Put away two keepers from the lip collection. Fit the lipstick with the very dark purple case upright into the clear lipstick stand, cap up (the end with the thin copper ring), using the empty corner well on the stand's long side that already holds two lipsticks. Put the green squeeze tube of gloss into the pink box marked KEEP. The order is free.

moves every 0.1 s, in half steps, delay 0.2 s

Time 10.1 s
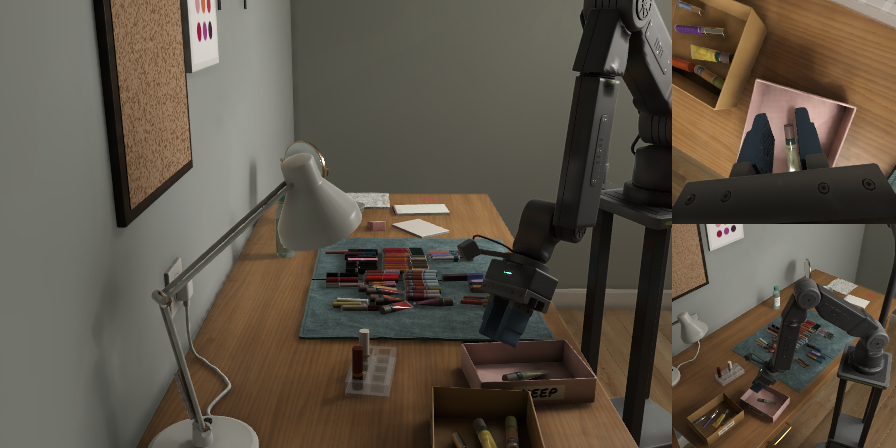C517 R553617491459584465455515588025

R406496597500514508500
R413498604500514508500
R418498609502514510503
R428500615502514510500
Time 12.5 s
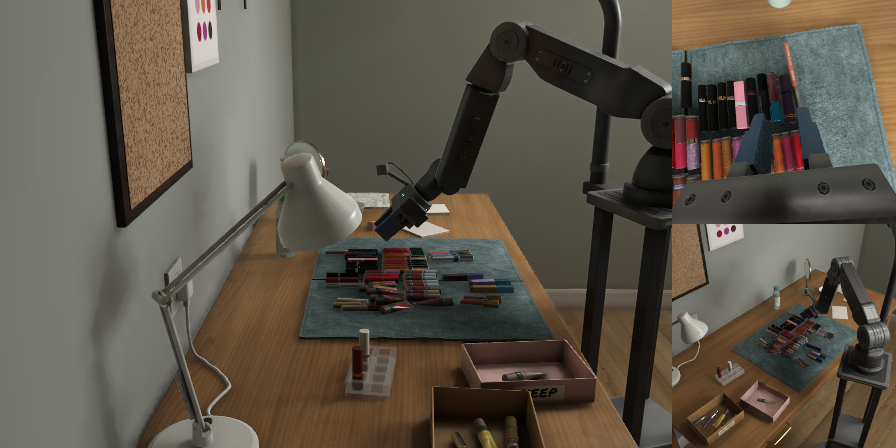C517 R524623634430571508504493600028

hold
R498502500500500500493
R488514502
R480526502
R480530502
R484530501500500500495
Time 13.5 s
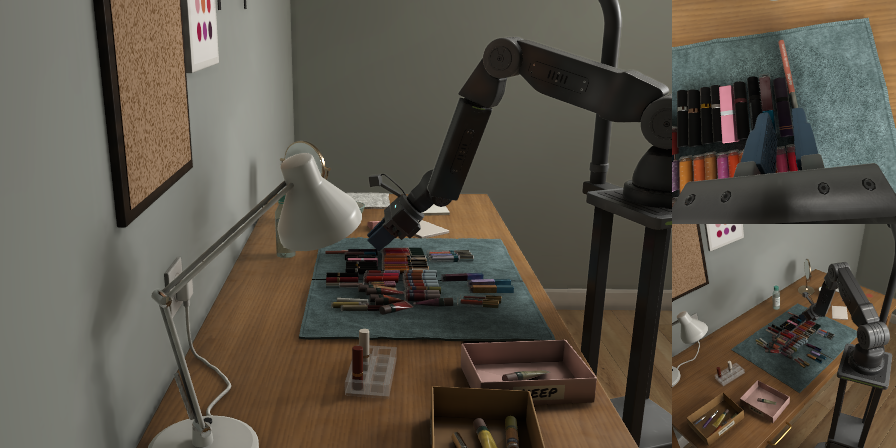C517 R520631634430571508504493600020

R482500502
R484502501
R496504499
R508504498
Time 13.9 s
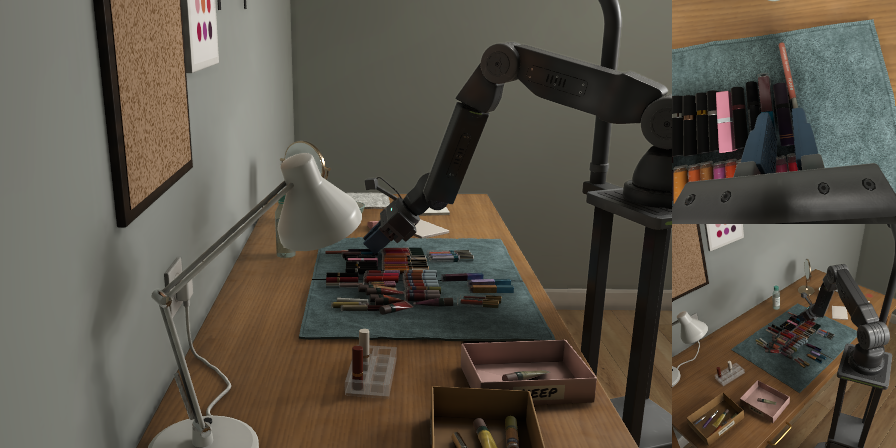C517 R517632635430571508504493600020

R510506500
R506508501
hold
hold
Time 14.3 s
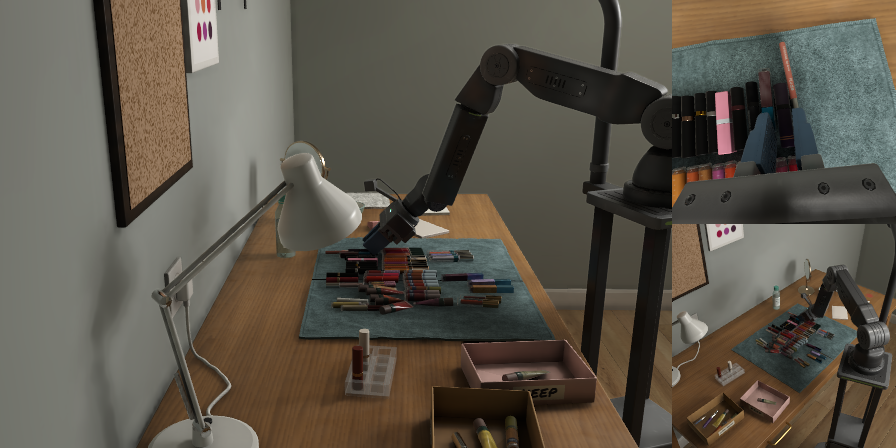C517 R518633634430571508504493600020

R500500500500500500493
hold
hold
hold
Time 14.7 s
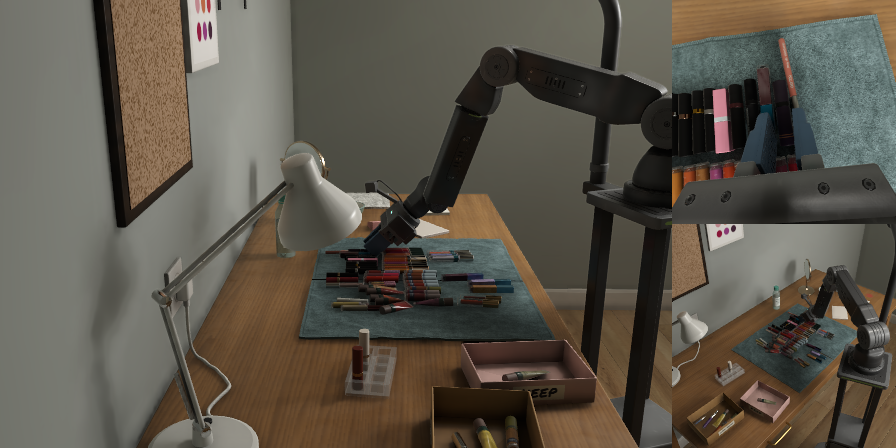C517 R518634634430571508504493600020

R500500500500500500494
hold
R500498500
R500490500
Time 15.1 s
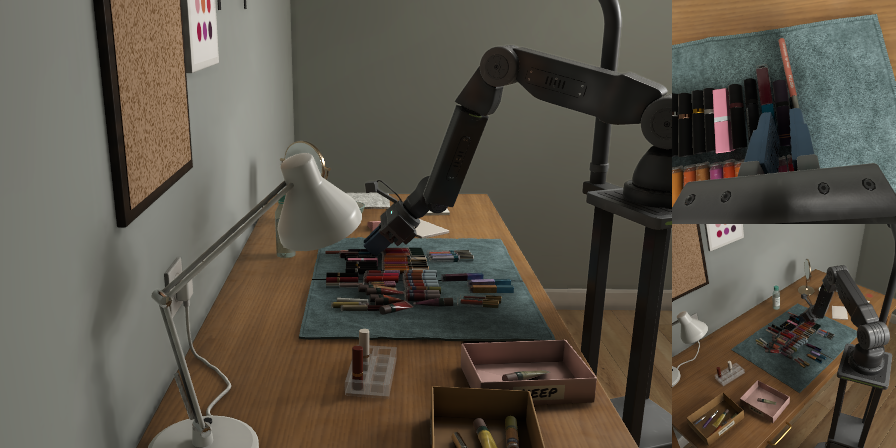C517 R518634634430571508504493600015

R500480500
R500466502
R502456502
R502452500
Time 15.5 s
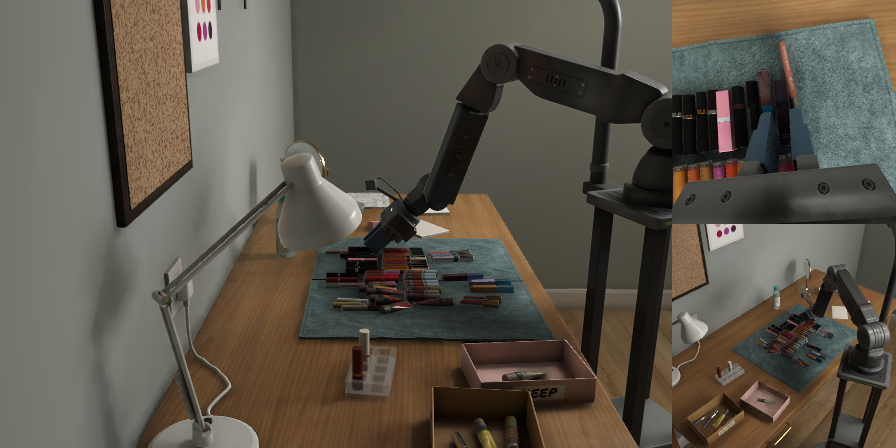C517 R518631634430571508504493600015

R502458500
R502476500
R500492500
hold
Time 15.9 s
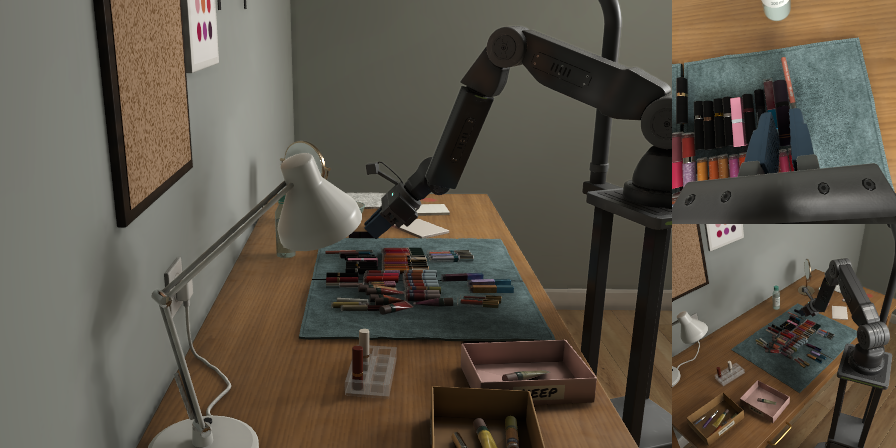C517 R518622635430571508505493600015

hold
hold
R490496482490504502500
R475492460478508502500
R460484435464512503500
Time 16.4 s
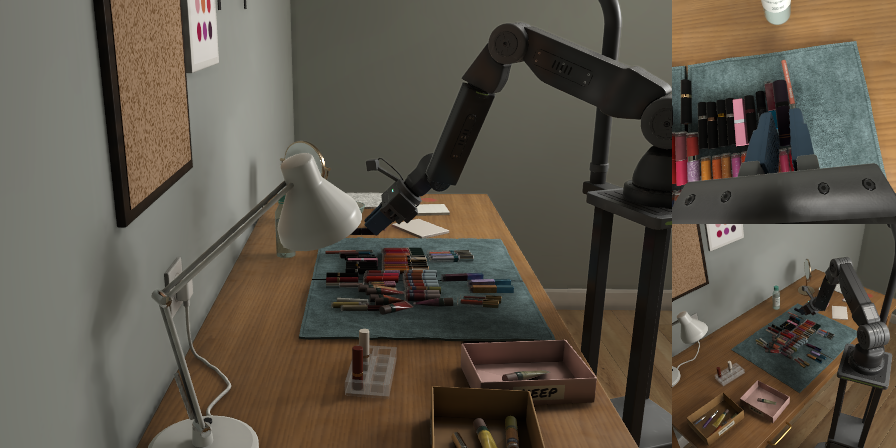C517 R518621635430571508504493600015

R450480416454516503500
R447478403447518501500
R448478396444518497500
R455480391443518491500
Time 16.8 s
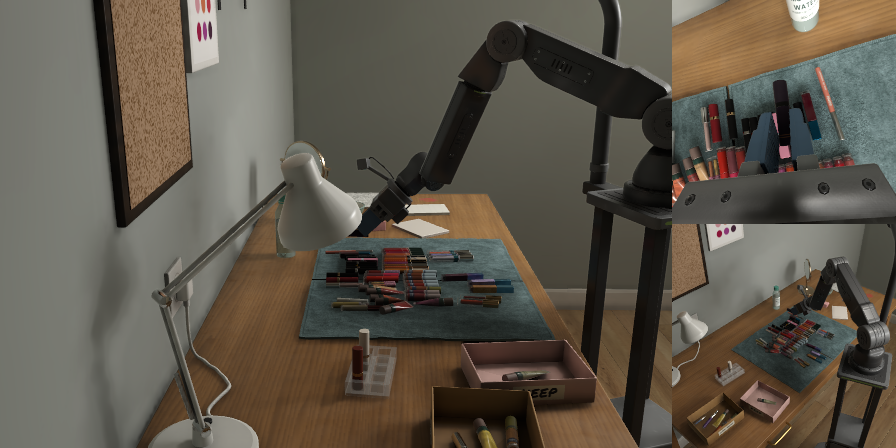C517 R509618619428569495515522596015

R461482390444518487500
R469484388443518483500
R474486385445518481500
R480488384446518474500
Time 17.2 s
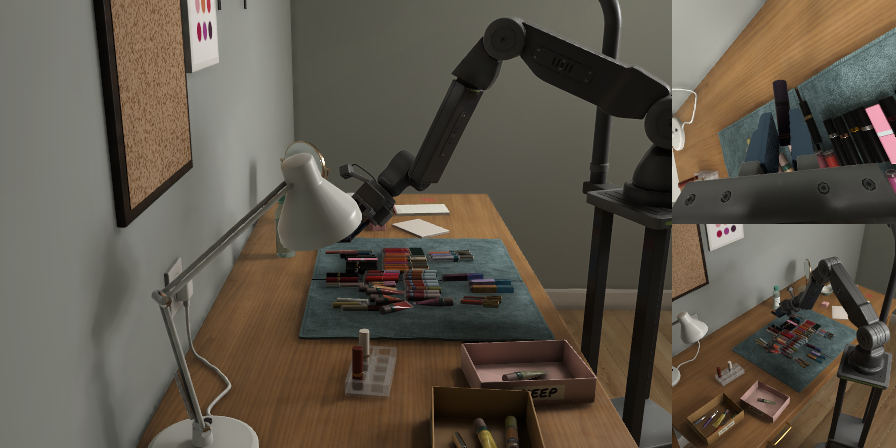C517 R500614596431568476529556577015

R484488383447518470500
R492490383448518466500
R500492382452518463500
R506496382455520458500
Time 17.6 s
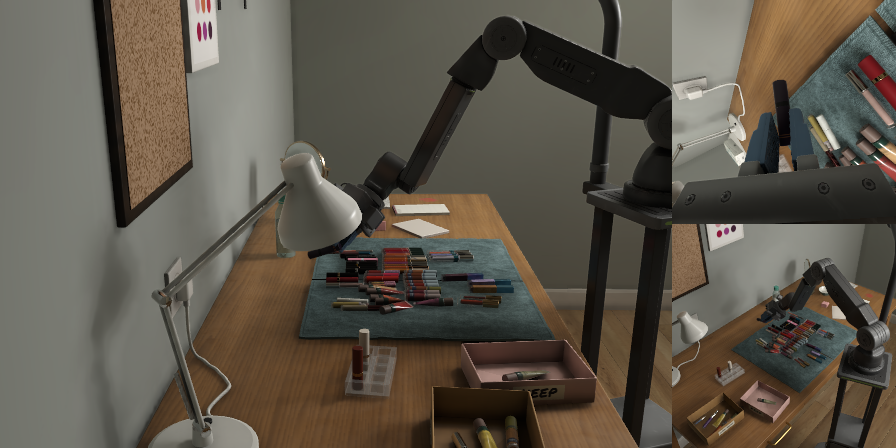C517 R496611571440568458550573546015

R512498381458520454500
R521502383461520449500
R525504385464520446500
R532506387470520443500
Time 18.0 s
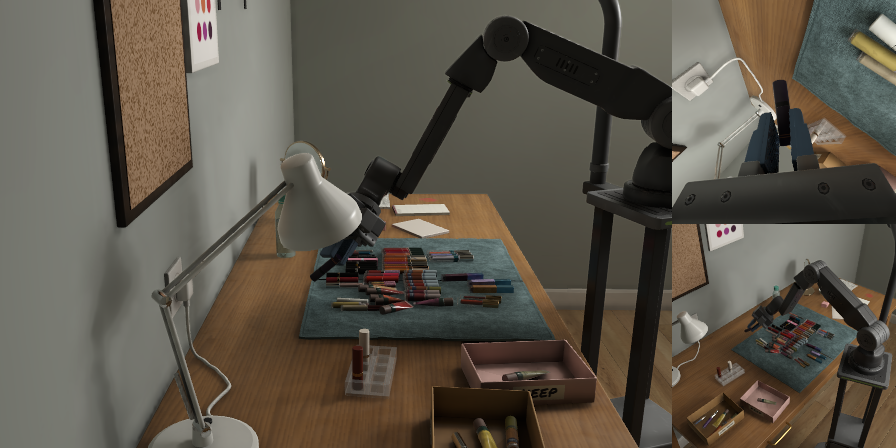C517 R497610545455568443577563514015

R539506390475520440500
R543508399480520441500
R539510414485518446500
R531518441490514461500
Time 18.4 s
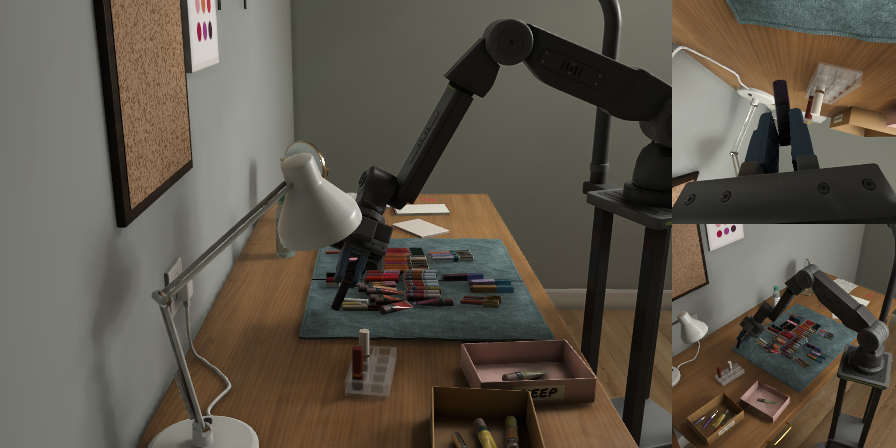C517 R504612521475570434596526491015

R519526463495508476500
R509530484498504488500
R501528496
R498516500
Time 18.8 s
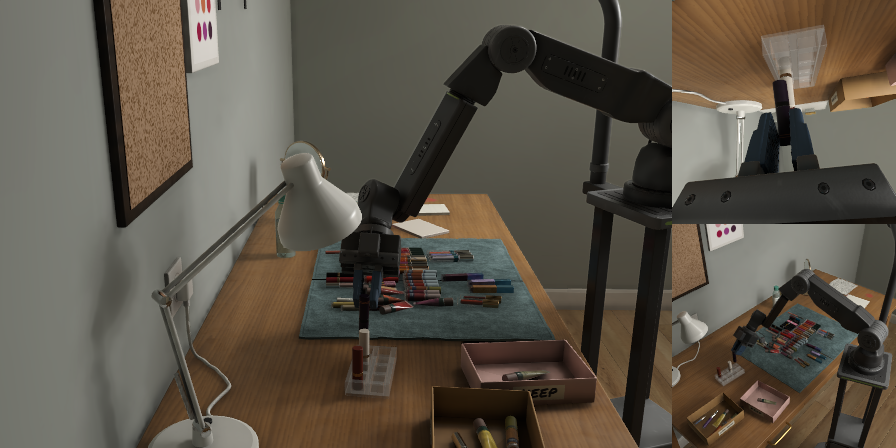C517 R510616510487571431598501482015

hold
hold
hold
R500502502
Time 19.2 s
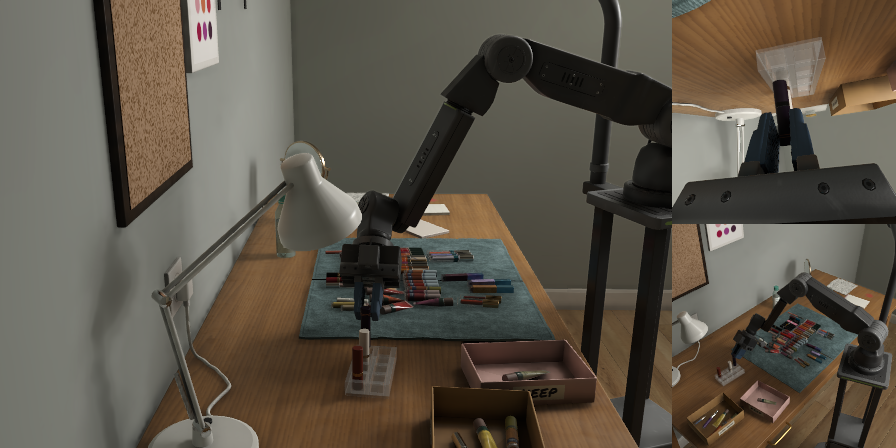C517 R510619509487571431598500482015

R502506502
R502510502
R502512502
R500512500
R500512500
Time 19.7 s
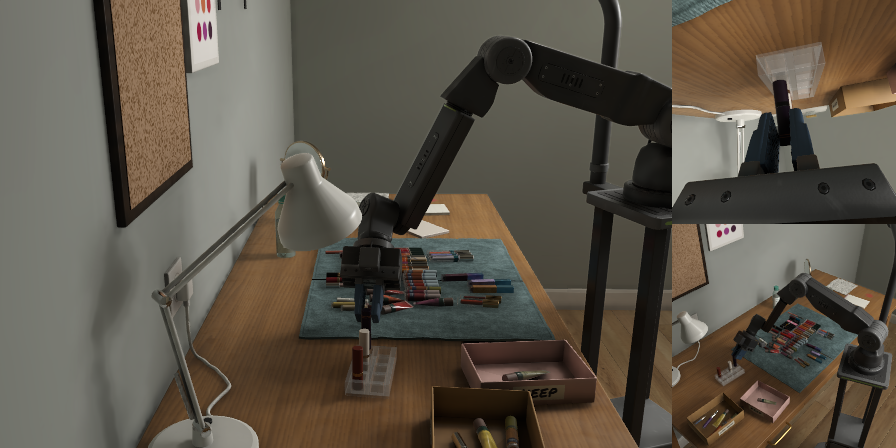C517 R510621510487571431598500482015

R500512500
R500510500
R500510500
R500512500
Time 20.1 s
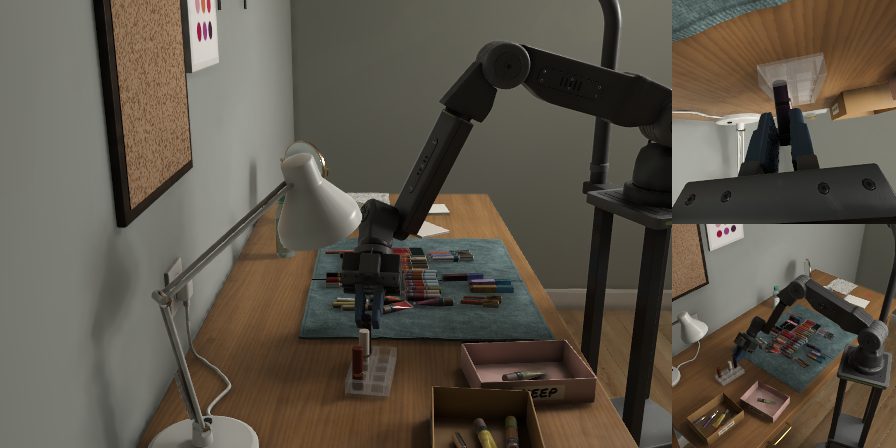C517 R510623510487571431598500482015

R500512500
R500512500
R500508500
R500500500
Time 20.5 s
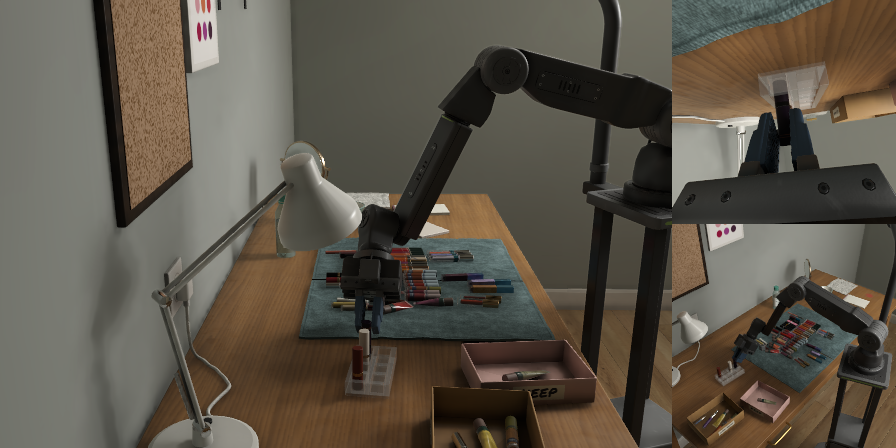C517 R510626510487571431598500482015

hold
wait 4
R500500500500500500511
hold
hold
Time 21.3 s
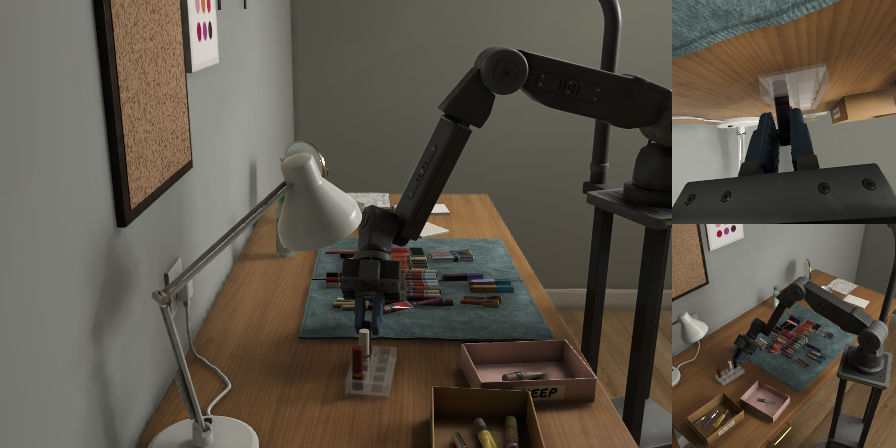C517 R510626510487571431598500482015

hold
hold
hold
hold
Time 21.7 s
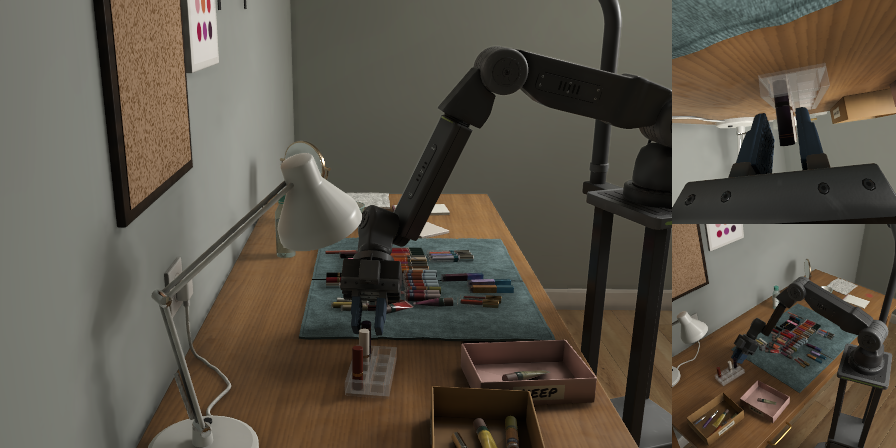C517 R510626510487571431598500482026

R502488512
R506472527500500500511
R506450540
R507436543500500500519
R508440537
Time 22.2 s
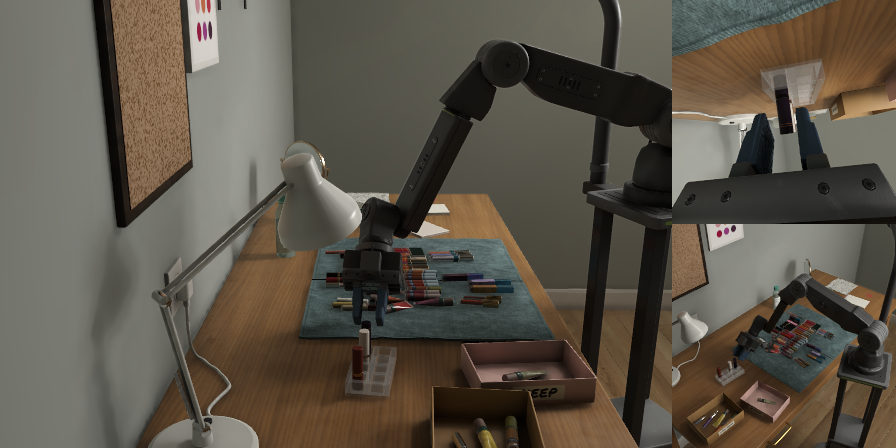C517 R511620515487571431598500482027

R506452527
R503472516
hold
hold
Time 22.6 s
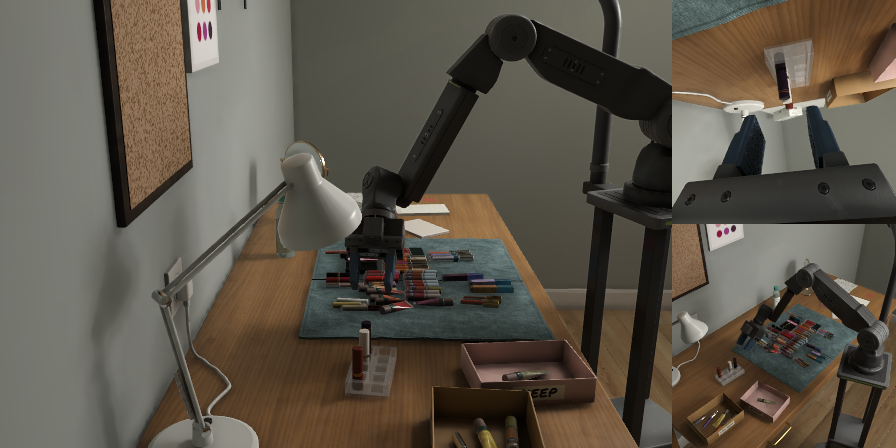C517 R512609521487571431598500482045

hold
hold
hold
hold
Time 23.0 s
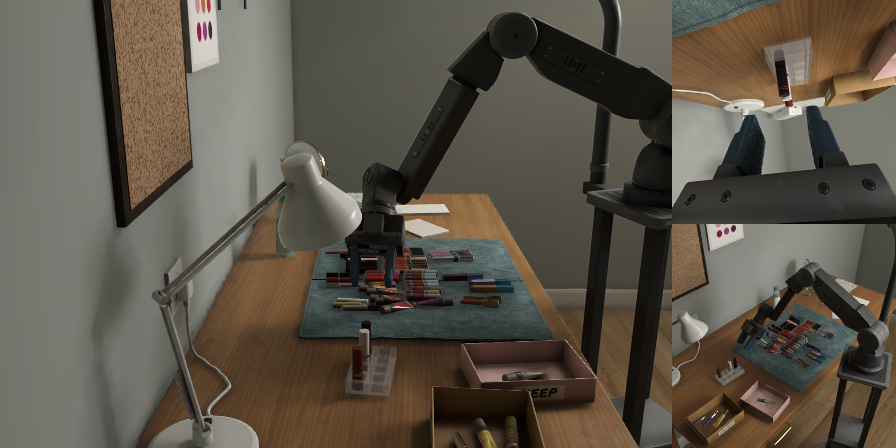C517 R512609521487571431598500482045

hold
hold
hold
hold
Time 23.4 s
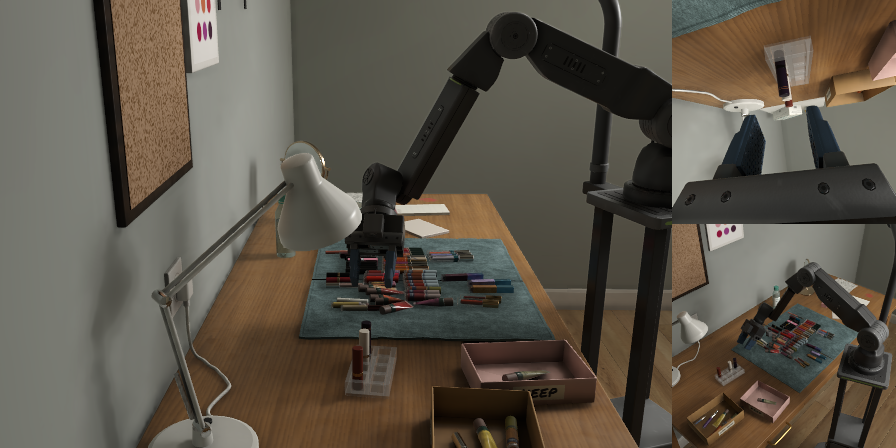C517 R512609521487571431598500482045

done
